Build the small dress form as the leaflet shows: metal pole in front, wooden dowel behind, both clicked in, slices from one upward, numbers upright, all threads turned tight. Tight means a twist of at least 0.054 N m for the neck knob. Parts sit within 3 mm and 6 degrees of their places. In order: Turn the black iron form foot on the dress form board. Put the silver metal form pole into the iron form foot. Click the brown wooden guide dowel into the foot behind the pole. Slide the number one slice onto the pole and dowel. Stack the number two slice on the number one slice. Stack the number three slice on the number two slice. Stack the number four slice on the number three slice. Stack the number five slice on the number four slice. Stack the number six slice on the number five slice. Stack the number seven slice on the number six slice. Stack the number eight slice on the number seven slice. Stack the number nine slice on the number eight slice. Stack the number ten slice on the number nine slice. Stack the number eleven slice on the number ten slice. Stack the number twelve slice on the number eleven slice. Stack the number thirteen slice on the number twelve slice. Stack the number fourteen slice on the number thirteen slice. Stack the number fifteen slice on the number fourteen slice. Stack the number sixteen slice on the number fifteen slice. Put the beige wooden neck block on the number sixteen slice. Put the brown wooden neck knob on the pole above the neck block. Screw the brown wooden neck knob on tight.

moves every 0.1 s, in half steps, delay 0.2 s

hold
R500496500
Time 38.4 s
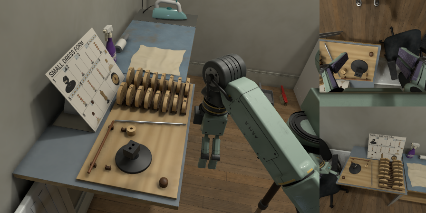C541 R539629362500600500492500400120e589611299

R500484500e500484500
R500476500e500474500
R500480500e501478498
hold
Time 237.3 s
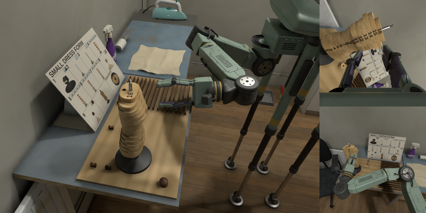C541 R510617403402517506487410542054e547608487

R493548533466508488500e486518533
R491550532467508486500e489512535
R488548530468508487500e492508535
R485548531466510488500e492510535
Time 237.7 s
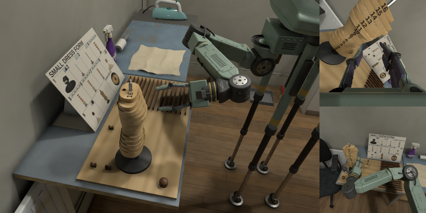C541 R509629411404528505482428566054e544610495

R484548528466510488500e490518534
R484548525468512487500e491518532
R482548524470512488500e494512531
R480548523470512488500e491522532
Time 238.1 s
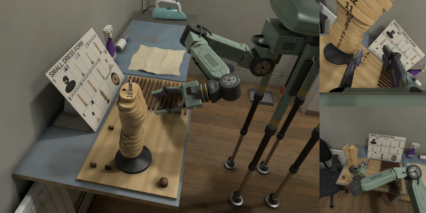C541 R506638416407537504482446582054e542614503

R477548521468512487500e494518531
R474552518468514487500e494518527
R472548514470516488500
R471548511470516488500
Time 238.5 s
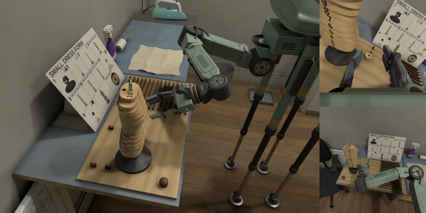C541 R501649422411546503487469594054e541618509

R467550509470516488500
R465550506472514489500
R462556502480510491500
R461560501489506496500
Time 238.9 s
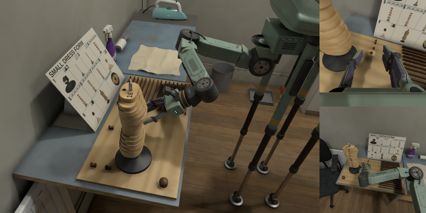C541 R494660424416555502497492600054e538628513

R462558502
R468550500498500499500
R474538502
R481528501
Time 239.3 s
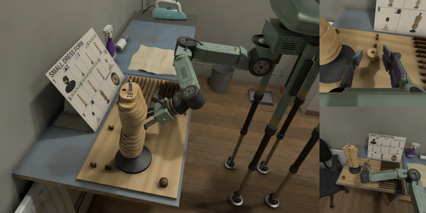C541 R486673424418557501501500600054e537636514

R488514500
R498504499
hold
hold
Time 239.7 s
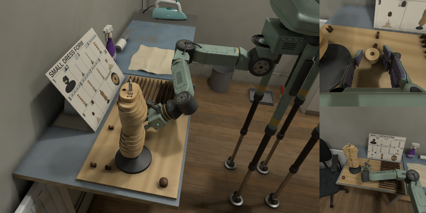C541 R482678424418558501501500600054e537638514

R503498499
R503498499500500500460
R503498499502500501460
R500500500502500501460
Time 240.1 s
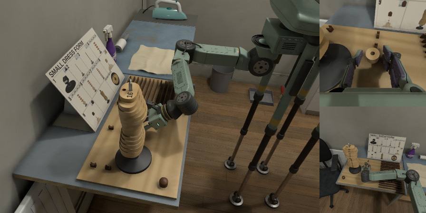C541 R483677424418558501501500600054e537638514

R500500500500500500460
R500500500500500500460
R500500500500500500465
hold
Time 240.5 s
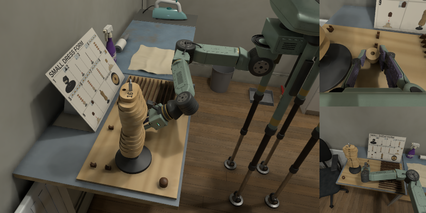C541 R483677424418557501501500600034e537638514

hold
R500498500
R500486500
R500466500
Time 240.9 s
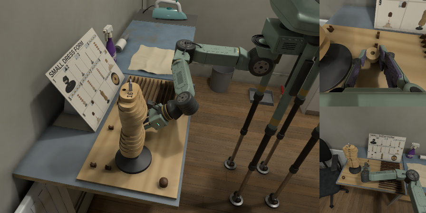C541 R483677424418557501501500600033e537638514

R503440504
R502418508
R507408513500498500500
R509404517500496500500
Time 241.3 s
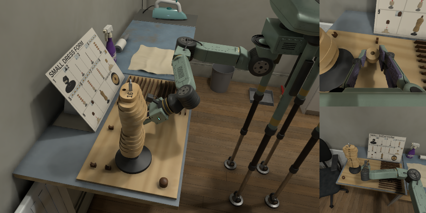C541 R483665425418557501501500600033e538632515

R510400519500494500500
R510400519500494500500
R509402512500496500500
R507402508500496500500
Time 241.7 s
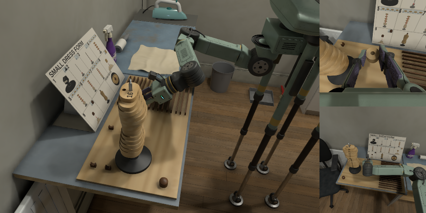C541 R486643429418557497497500600033e540622520

R508398502500494500500
R507400495500494500500
R504400484500496500500
R502400471500496500500
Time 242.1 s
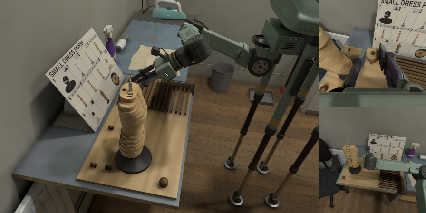C541 R487621429419558494493500600033e543612519

R502410460499494502500
R500414450499494502500
R498420437499494502500e511480419
R498430426501494503500e513488407
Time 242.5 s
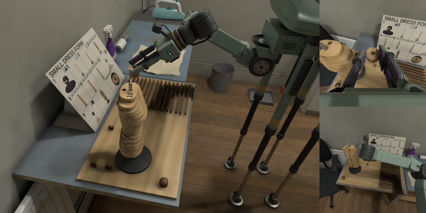C541 R488600421419558491489500599033e547601508

R496442420501496503500e519490401
R496450420498496503500e523494401
R498470426499496502500e526496416
R499490436e526498437
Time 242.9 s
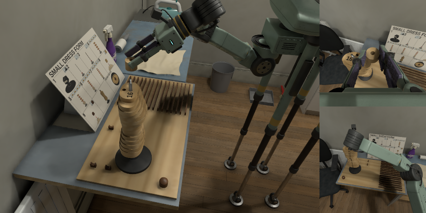C541 R487587404420559488485500599033e551599486

R501504453
R502512467
R503510483
R500504496
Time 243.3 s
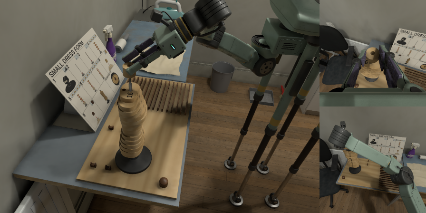C541 R487586393420558487485500599033e556599475

hold
hold
R500508500
R502516501498500499500
R502522501
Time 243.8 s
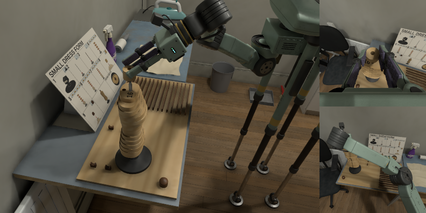C541 R487587392419558487484500599033e555599475

R500524500
R498528499
R500532500
R500530500
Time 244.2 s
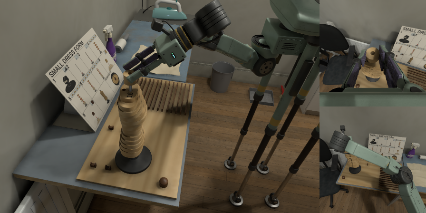C541 R488592392420558487484501599033e553602478

R500524500500500500515
R500512500
hold
hold
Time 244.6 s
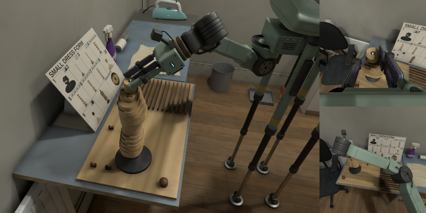C541 R488598392419558487484501599038e550605479

hold
hold
R511490501
R526478503
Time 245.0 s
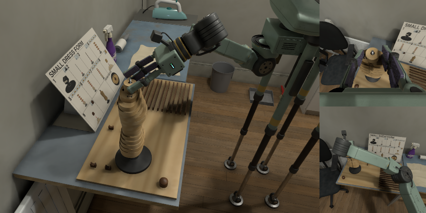C541 R488598393420558487484501599048e551604479

R542472503501498498500
R555478501501496498500
R565510490501494498500
R568548481502492497500e486524504
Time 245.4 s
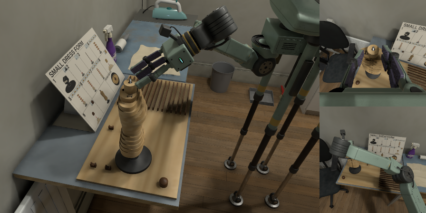C541 R496593393420558486483501598048e552601480

R565574474503488495500
R558584470501488494500
R549588470501488494500
R542590470503488495500
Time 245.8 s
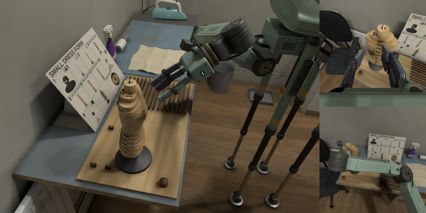C541 R510607388423561480475500597048e548608481

R533594470503488495500
R525598471501486494500
R518598471501486494500e484558496
R516600472503486495500
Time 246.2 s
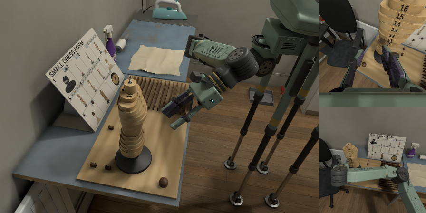C541 R518627381427563474466500594048e545618481

R512600470502486497500
R509598471500486496500
R507596472500488496500
R500592475501490498500
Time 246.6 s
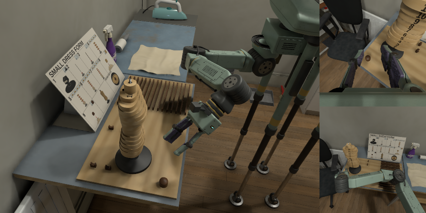C541 R521649375432566467456500590048e542630480

R492584477501492498500
R483570481
R477560483498498499500
R477554485
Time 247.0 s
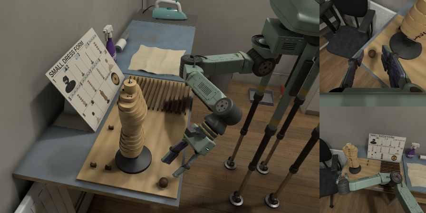C541 R519668370435567464452500588048e542640479

R481538489500498500500
R485528494
R493514496
R498504499
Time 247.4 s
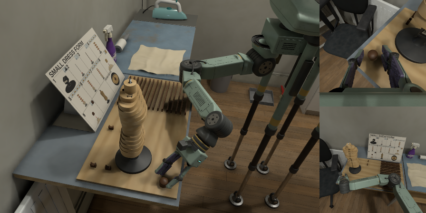C541 R515677367436567463451500587048e542644479

hold
hold
R500500500500500500460
R500500500500500500460
R500500500500500500460
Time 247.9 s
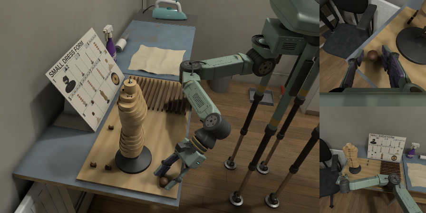C541 R514678367436567463451500587048e542645479

R500500500500500500460
R500500500500500500463
hold
hold
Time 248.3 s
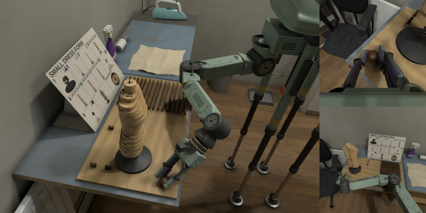C541 R514678367436567463451500587030e542645479

hold
R500490500
R500474500
R500450500500498500500
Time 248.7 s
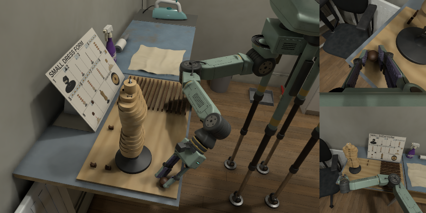C541 R514676367436567463451500587029e542644479

R502424501501496498500
R505408503501490498500
R507398504501482498500
R508394507504478497500
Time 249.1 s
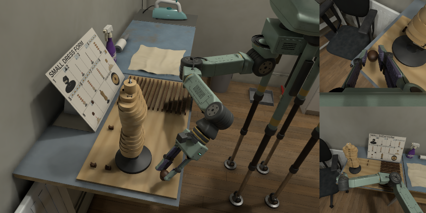C541 R515662367438568461447500585029e542637479

R507396508504478497500
R505392507501478498500
R505396507501476498500
R501398510501476498500
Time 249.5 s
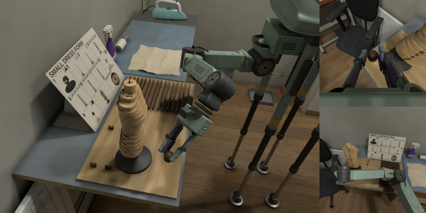C541 R516638369446569452434500575029e542626483

R499396511500476500500
R495394513500476500500e510466503
R489398517498476499500
R479402521498474499500
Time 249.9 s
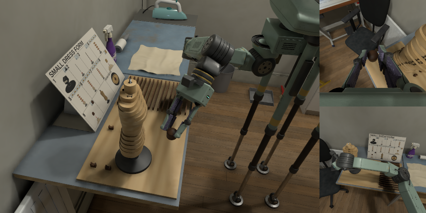C541 R516615371456570444421500561029e544617484

R469406526499474502500
R456412533497474501500
R442422539496474503500
R431444542496474503500
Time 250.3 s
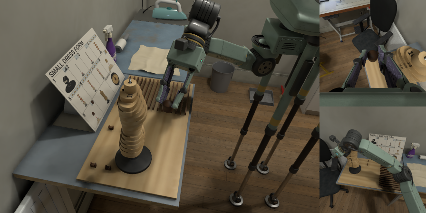C541 R510594377469570435410501544029e547608484

R421460548496476503500
R425482548496482503500
R435498544498488503500
R451510535499494502500
